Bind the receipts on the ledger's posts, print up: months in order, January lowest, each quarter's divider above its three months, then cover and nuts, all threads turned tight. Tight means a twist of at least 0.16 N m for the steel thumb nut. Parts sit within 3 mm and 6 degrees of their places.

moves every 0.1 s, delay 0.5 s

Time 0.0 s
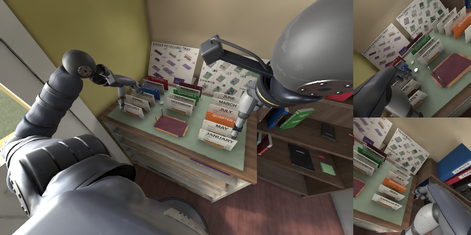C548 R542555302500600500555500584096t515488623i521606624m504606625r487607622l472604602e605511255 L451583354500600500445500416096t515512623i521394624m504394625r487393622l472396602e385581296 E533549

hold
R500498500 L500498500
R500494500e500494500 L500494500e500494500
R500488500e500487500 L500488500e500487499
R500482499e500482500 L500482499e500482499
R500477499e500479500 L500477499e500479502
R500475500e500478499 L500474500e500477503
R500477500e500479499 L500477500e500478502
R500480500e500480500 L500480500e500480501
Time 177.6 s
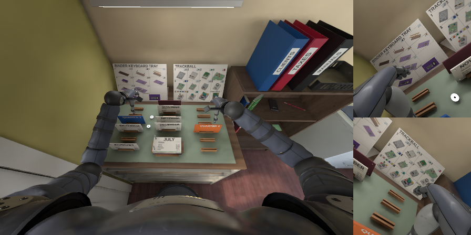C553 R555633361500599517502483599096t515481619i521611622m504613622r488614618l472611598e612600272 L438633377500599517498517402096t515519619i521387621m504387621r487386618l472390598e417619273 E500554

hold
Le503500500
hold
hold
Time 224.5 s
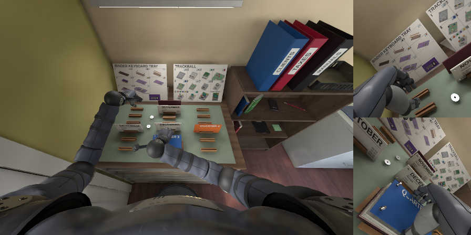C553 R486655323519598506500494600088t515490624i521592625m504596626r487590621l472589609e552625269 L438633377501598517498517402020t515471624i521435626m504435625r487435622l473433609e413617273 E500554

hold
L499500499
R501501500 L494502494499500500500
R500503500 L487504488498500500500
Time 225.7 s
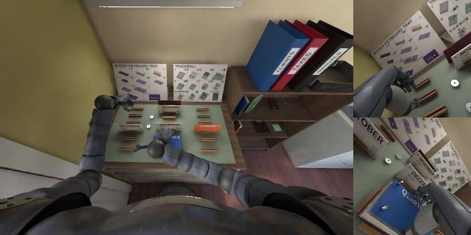C553 R486658324519598505500495600088t515490624i521592625m504596626r487590621l472589609e552625269 L427636368502599512498512401020t515471624i521435626m504435625r487435622l473433609e416621265 E500554

L497530498499500500500
L500522500
L501512500
Le505502500
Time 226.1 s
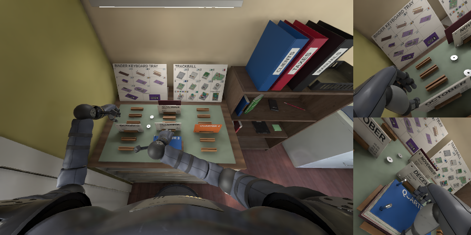C553 R486660324519598506500494600089t515490624i521592625m504596626r487590621l472589609e553625268 L410642353503600502498502400020t515471624i521435626m504435625r487435622l473433609e406620253 E500554

L500500500
hold
Rt500504501i500497500 Lt500497500i500505500m500505500r500504500l500505500
Rt500501500i500499500 Lt500496500i500506500r500505500
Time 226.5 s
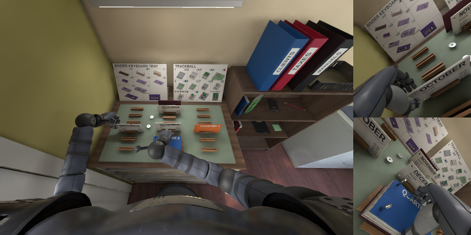C553 R486660324519598506500494600089t515490624i521592625m504596626r487590621l472589609e552625268 L407655351504600500498500400020t515471624i521435626m504435625r487435622l473433609e407621249 E500554

Rt500499500i500501500m500501500r500501500l500501500 Li500506500m500506500r500505500l500505500
Rt500498499i500502500m500503500r500503500 Lt500497501i500506500m500506500r500505500l500506500
Rt500497499i500504500m500504500r500504500l500503499 Lt500497501i500506500m500506500r500505500l500506500
Rt500497499i500505500m500505500r500505500l500504498 Lt500496500i500507500m500506500r500505500l500506500
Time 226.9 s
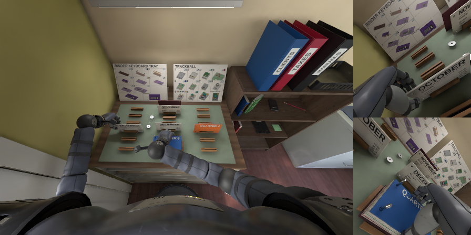C553 R486660324519598506500494600089t515490624i521592625m504596626r487590621l472589609e552625268 L407656351504600500498500400020t515471624i521435626m504435625r487435622l473433609e408622249 E500554

Rt500490495i500516496m500513497r500516498l500515493 Lt500494499m500505499r500505500l500505500
Ri500516495m500514496r500517496l500518490 Lt499494499i500504499r500505500
Rt500496497r500515496 Lt500495498i500504498m501501499r500508500l500506500
Rt500501500 Lt501490497i499507498m501503499
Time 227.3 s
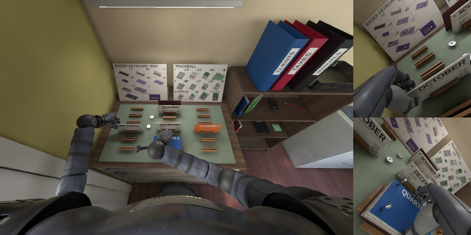C553 R486660324519598506500494600092t515488623i521593625m504597626r487591621l472591609e553625268 L407656351503600500498500400010t515467624i521442626m504442626r487441622l473439610e408622249 E500554

Rl499504498 Lt501485495i499509497m501504498
Lt501485495i499510496
R500499500l499504497 L500499500i499511496m500506498
R500492500 L500492501
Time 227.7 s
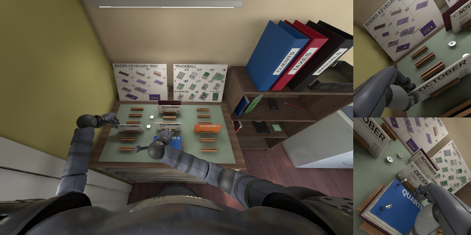C553 R486660324519598505500494600096t515480619i521608622m504609623r487606620l473602604e553625268 L407656351503600500498500400001t515464625i521447626m503447626r487447622l473446610e408622249 E500554

R500483500 L500482502
R500469500e498496509 L500467503m500505497
R500458501501499500500e496494513 L501455505
R501460507507499501500e500495512 L502449507499500500500
